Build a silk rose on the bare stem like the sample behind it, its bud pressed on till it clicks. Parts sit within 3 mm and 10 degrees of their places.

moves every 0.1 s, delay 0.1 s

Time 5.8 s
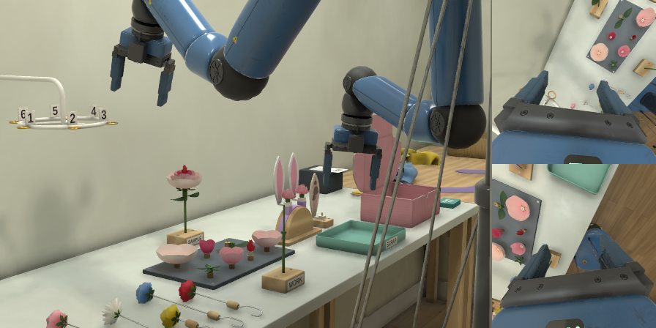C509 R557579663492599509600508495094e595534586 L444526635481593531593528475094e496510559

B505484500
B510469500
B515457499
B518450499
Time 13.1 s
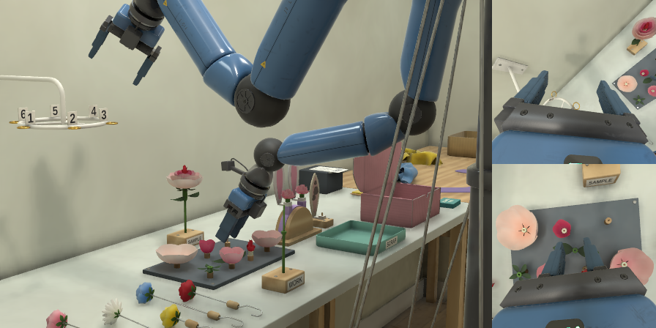C509 R488612674457587525550500586030e586535639 L431512642450572547584553508094e506523575

R500510499
R500513500
R500513500
R500510500
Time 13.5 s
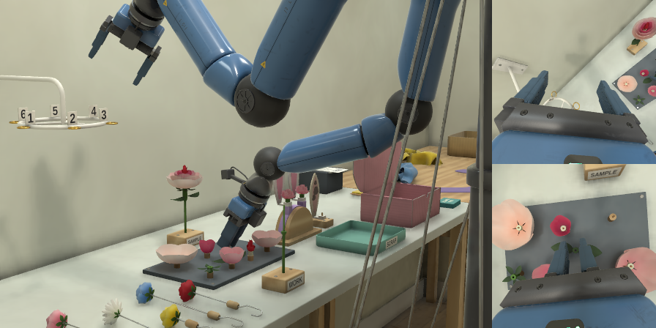C509 R488617674457587525550500586023e584534640 L431512642450572547584553508094e506523575

R500507500
hold
hold
hold
R500502500
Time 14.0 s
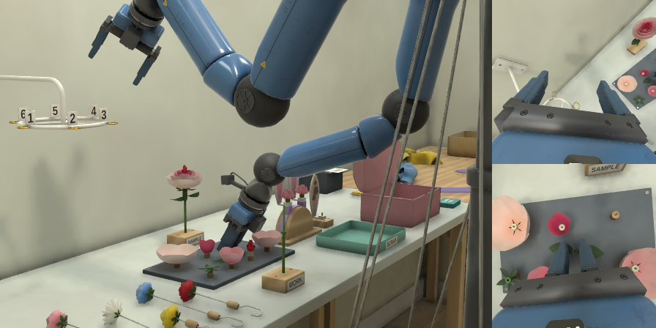C509 R488619674457587525550500586023e583534640 L431512642450572547584553508094e506523575

R500504500500500500487
hold
hold
hold
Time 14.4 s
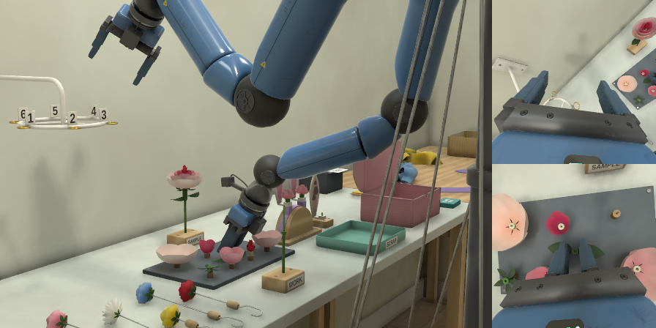C509 R488620674457587525550500586023e582534640 L431512642450572547584553508094e506523575

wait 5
R500500500
hold
hold
hold
hold
R500499500
R500498500
R501497500
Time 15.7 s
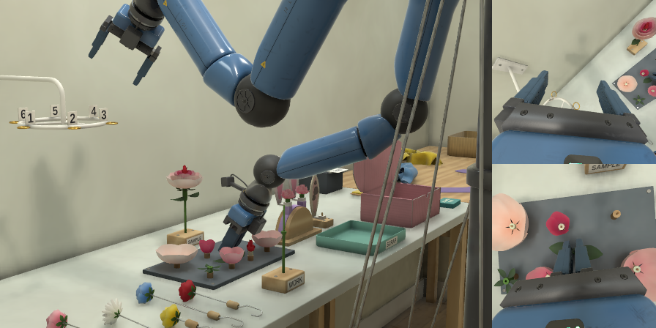C509 R488620674457587525550500586011e582534640 L431512642450572547584553508094e506523575

R501495500
R500492500
R500490500
R500490499
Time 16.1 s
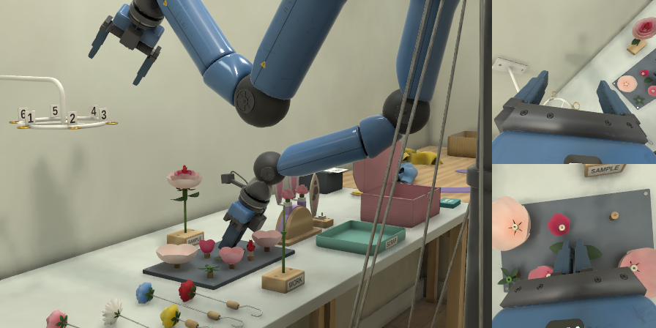C509 R488618674457587525550500586011e583534640 L431512642450572547584553508094e506523575

R501490499
R503484497
R505478494
R508471491500501500500
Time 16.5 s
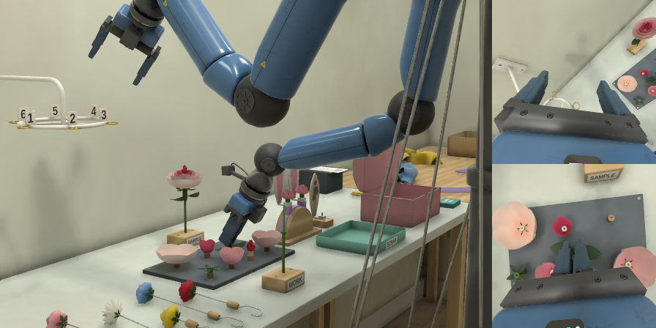C509 R488613673457587525550500586011e586535639 L431512642450572547584553508094e506523575

R511464488
R514459484
R517457480
R519459477
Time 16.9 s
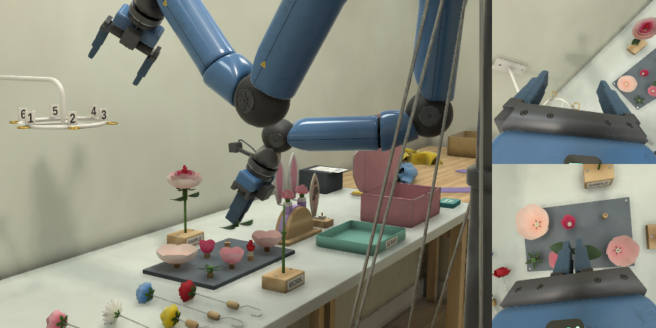C509 R493597668457586526551500586011e596535636 L431512642450572547584553508094e506523575

R522463474500499500500
R525468470500497500500
R528475467500495500500
R530482465500493500500
